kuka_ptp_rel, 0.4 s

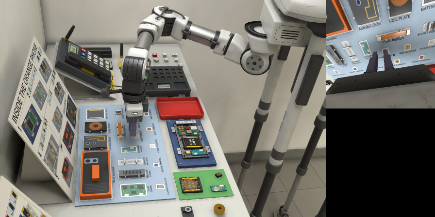R joints 18 101 -88 104 -79 88 74, 644 285 45, 0 1 -100, 22 -98 -1, 17. Torso joints 580. Base. Camera 538 1168 777, 1 -81 -58, -100 -7 7

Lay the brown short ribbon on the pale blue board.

PTP_REL {A1 1.87, A2 1.76, A3 2.83, A4 12.91, A5 2.27, A6 -0.83, A7 11.26}
GRIP(34.7)
SET_torso({t1 -1.6})
